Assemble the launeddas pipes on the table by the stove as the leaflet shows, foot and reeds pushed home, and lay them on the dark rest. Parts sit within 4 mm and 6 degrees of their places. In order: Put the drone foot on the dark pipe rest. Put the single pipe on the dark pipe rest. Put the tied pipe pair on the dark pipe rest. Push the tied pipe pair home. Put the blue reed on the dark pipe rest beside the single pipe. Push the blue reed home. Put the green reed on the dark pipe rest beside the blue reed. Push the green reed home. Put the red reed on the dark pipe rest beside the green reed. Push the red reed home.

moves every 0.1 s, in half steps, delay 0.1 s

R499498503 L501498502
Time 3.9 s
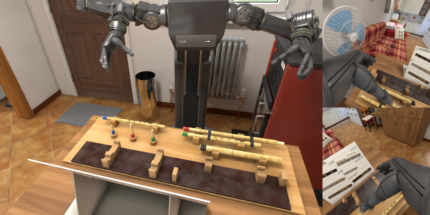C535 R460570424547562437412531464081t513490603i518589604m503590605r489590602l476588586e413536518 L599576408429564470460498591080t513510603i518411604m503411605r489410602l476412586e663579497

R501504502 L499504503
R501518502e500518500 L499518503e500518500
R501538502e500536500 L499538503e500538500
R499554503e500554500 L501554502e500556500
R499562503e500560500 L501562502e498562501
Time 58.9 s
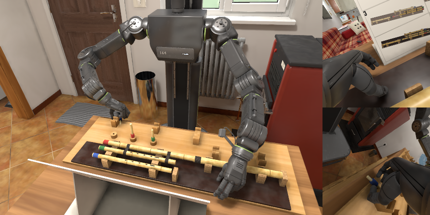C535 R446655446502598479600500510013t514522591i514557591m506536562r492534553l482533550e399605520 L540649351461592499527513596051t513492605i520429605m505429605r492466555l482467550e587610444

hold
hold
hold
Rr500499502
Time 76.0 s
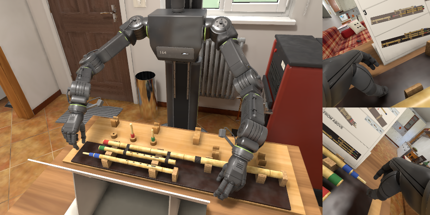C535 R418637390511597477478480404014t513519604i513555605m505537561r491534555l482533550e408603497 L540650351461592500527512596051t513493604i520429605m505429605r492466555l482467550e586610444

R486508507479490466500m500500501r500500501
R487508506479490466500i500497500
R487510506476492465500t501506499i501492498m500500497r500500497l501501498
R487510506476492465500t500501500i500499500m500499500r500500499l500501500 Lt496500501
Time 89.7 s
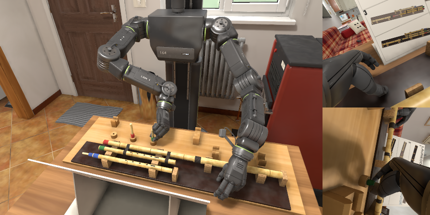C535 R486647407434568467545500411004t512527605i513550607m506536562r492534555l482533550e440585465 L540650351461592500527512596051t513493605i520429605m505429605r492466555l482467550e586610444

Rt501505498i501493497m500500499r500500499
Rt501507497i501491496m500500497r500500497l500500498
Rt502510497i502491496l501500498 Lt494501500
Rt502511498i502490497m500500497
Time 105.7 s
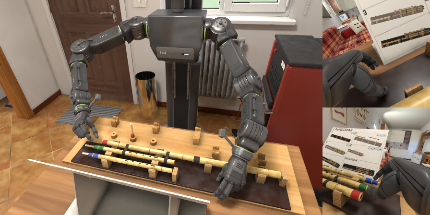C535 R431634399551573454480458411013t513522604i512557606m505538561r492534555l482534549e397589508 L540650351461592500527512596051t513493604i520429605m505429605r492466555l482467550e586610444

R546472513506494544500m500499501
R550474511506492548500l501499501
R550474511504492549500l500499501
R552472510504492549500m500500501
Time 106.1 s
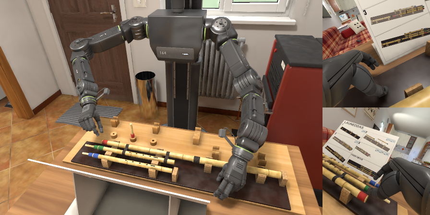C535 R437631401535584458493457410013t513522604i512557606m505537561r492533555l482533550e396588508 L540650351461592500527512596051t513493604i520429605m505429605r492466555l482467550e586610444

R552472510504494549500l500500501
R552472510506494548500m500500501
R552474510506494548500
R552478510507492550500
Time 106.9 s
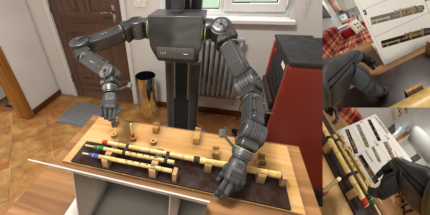C535 R453625406485592464523467408013t513522604i512557606m505537562r492534555l482533550e400583498 L540650351461592500527512596051t513493604i520429605m505429605r492466555l482467550e586610444

R558514527506494548500e535488445
R559516529505492551500e540492442
R559520529506492548500
R558524527506492548500
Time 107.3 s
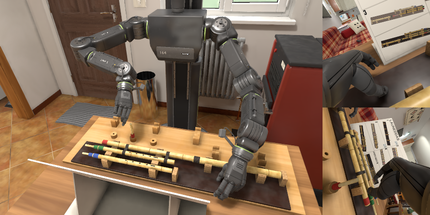C535 R460627410465587465533476409013t513522604i512557606m505537562r492534555l482533550e406582489 L540650351461592500527512596051t513493604i520429605m505429605r492466555l482467550e586610444

R555532526505492547500
R546544522506492544500
R538554517505492538500
R522558509505492533500
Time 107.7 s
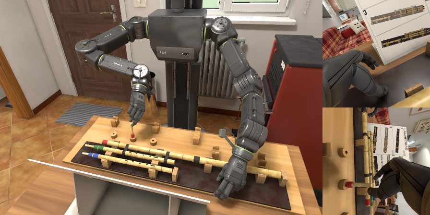C535 R467633414446577465541488410013t513522604i512557606m505537562r492534555l482533550e414584481 L540650351461592500527512596051t513493604i520429605m505429605r492466555l482467550e586610444

R508554503503494528500 Lt494503500
R496552496502498526500e527506478
R489548492503500523500e528492475
R486544489502500521500e528486475
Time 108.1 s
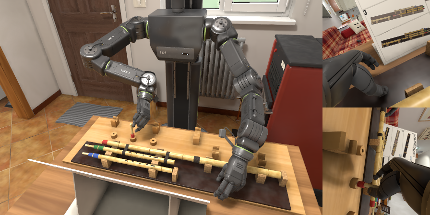C535 R467641414436568465544496410013t513522604i512557606m505537562r492534555l482533550e419586477 L540650351461592500527512596051t513493604i520429605m505429605r492466555l482467550e586610444

R487538491502500517500e525486479
R490526494501500511500e517488485
R494514496501500506500
hold
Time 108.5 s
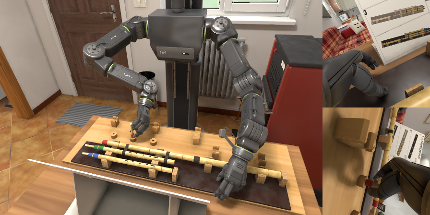C535 R465646413431563466544500410013t513522604i512557606m505537562r492534555l482533550e422584474 L540650351461592500527512596051t514493605i520429605m505429605r492466555l482467550e586610444

hold
hold
R500506500t500502500i501495499
R499510503t500504500i501492499
Rt500504500
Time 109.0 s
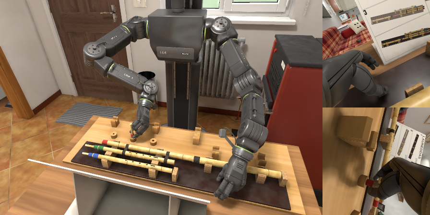C535 R465647413431563466544500410008t513524604i513551605m505537562r492534555l482533550e422585474 L540650351461592500527512596051t514493605i520429605m505429605r492466555l482467550e586610444

R500506500t500504500
Rt500504500i500501500
Rt500501500i500499500
Rt501504498i501494498m500500498r500500499l500500498 Lt493503499
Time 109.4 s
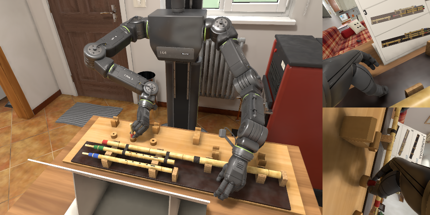C535 R465647413431563466544500410006t512526605i513551605m505537563r492534555l482533550e422585474 L540650351461592500527512596051t514493605i520429605m505429605r492466555l482467550e586610444

Rt501505499i501492498m500500497r500500497
Rt501506499i501492498l501500498
Rt501506499m500500497l501500498
Ri501494498r500500498 Lt493502500
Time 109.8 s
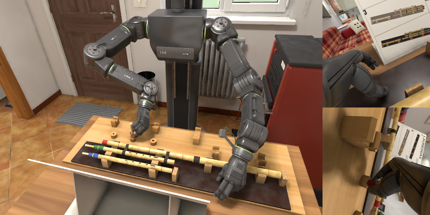C535 R465647413431563466544500410005t513526605i513549605m505537559r492533552l482533548e422585474 L540650351461592500527512596052t513493604i520429605m505429605r492466555l482467550e586610444

Rm500500497r500500498l500500498
Rr500500498l500500498
hold
Rm500500498r500501499l500501498
hold
R497502499 Lt493502501
Rr500501499
Lt493501500
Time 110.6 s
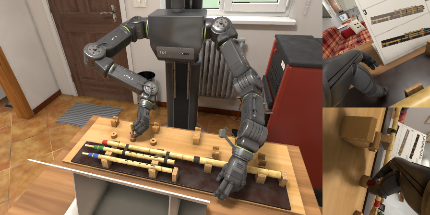C535 R465647413431563466544500410005t513526604i513549605m505537555r492534550l482534544e422585474 L540650351461592500527512596051t513493605i520429605m505429605r492466555l482467550e586610444

hold
hold
R500490500 Lt492502500
R500476500e498474496
R497460499499500498500e496464497 Lt492502500
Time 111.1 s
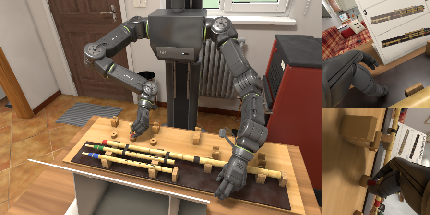C535 R465647413431563466544500410005t513526604i513550605m505537555r492535549l482534544e422584474 L540650351461592500527512596051t513493605i520429605m505429605r492466555l482467550e586610444

R497452499497502495500e487458502
R494450496497504486500
R489450496497504477500
R483446493497506468500
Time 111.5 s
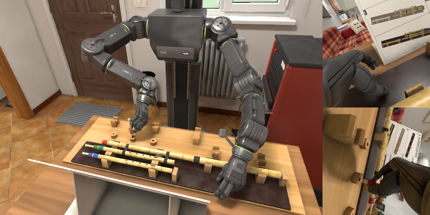C535 R464640413433566466543497410005t513526604i514549605m505537555r492535549l482534544e419578475 L540650351461592500527512596051t513493605i520429605m505429605r492466555l482467550e586610444

R476442492496506460500
R468444489495506453500 Lt492503499
R459452489494508452500
R450462489494508452500e441488565
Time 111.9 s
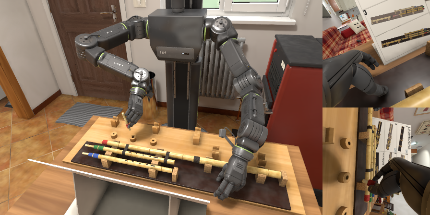C535 R460630412450580466538484409005t513526604i514549605m505537555r492535549l482534544e410575483 L540650351461592500527512596051t513493605i520429605m505429605r492466555l482467550e586610444

R445472487494508452500
R440476487493508450500 Lt493503499
R440480487495508449500
R438484488495508449500
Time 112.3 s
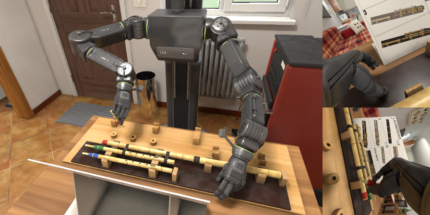C535 R453627410469588465529474408005t513526604i514549605m505537555r492535549l482534544e402575494 L540650351461592500527512596052t513493604i520429605m505429605r492466555l482467550e586610444

R437490489495506449500
R434500493493506450500
R432510494493508450500 Lt493502500
R431520496494508452500
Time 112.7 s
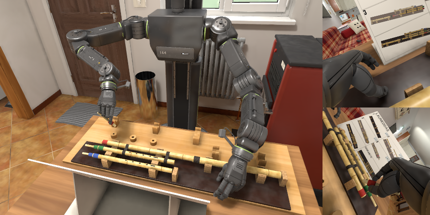C535 R443625408494593463517465408005t513526604i514549605m505537555r492535549l482534544e396577505 L540650351461592500527512596052t513493604i520429605m505429605r492466555l482467550e586610444

R431524496494508452500
R429526497494508452500
R431528496493508450500
R436532496493508450500
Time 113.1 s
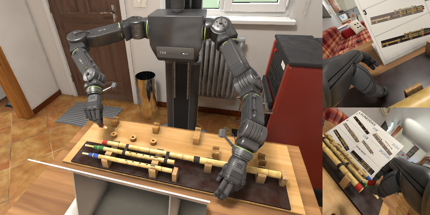C535 R433629408517590460502459409005t513526605i514549605m505537555r492535549l482534544e393581512 L540650351461592500527512596051t513493604i520429605m505429605r492466555l482467550e586610444

R445538494494508452500 Lt493502501
R462544492495508453500
R479550488496508455500 Lt493501500
R491550487496506460500
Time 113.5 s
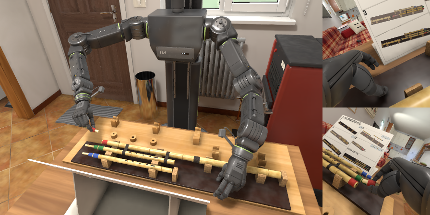C535 R425635407539581456487458410005t513526605i514549605m505537555r492535549l482534544e394586514 L540650351461592500527512596051t513492605i520429605m505429605r492466555l482467550e586610444

R496548487495506467500 Lt494502499
R502544486496504479500
R504542487498504487500 Lt494502500
R505530488
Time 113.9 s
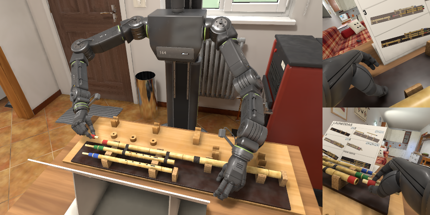C535 R425642405551572453477459412005t513526605i514549605m505537555r492535549l482534544e396594513 L540650351461592500527512596051t513493604i520429605m505429605r492466555l482467550e586610444

hold
hold
hold
hold
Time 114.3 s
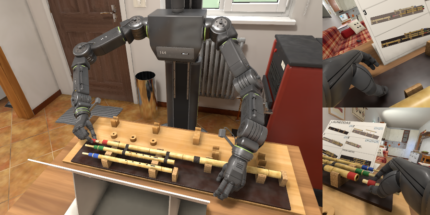C535 R425645404552571453476459412005t513526605i514549605m505537555r492535549l482534544e397596512 L540650351461592500527512596051t513493605i520429605m505429605r492466555l482467550e586610444

R502500499
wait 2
R504500498 Lt494503500
hold
Rt500507498
Lt495503499
hold
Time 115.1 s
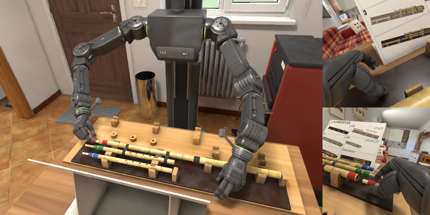C535 R425645404552571453476459412004t513527604i514549605m505537555r492535549l482534544e397596512 L540650351461592500527512596051t513493605i520429605m505429605r492466555l482467550e586610444

hold
R512496496
R519492493
R522492491
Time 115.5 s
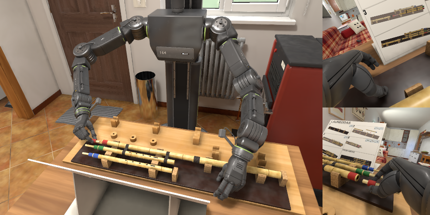C535 R426644403552571453476459412004t513527604i514549605m505537555r492535549l482534544e397596512 L540650351461592500527512596052t513493604i520429605m505429605r492466555l482467550e586610444

R521496492
R518500496
R516500496 Lt494502501
R516500496
